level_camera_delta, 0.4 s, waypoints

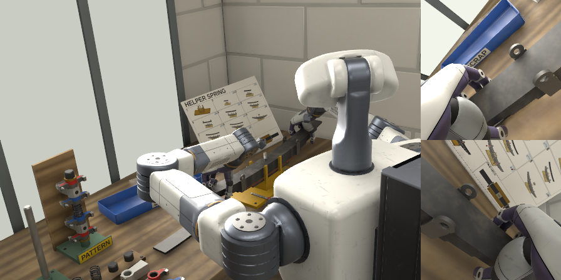R 293 709 1660, 15 97 21, -76 -2 65, 53, tips 15 11 125, 24 80 126, 6 78 126, -10 40 66, -21 39 59. L -37 709 1281, -11 99 -7, 69 3 -72, 51, tips 15 -13 124, 24 -81 126, 6 -78 125, -10 -40 66, -21 -39 60. Base. Camera 1598, -3 38 92, 100 9 0

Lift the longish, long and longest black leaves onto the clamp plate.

R500500500500500500485t500506500i500491500m500490500r500500500l500500500 L500500500500500500486t500494500i500509500m500508500r500500500l500500499 B500500500
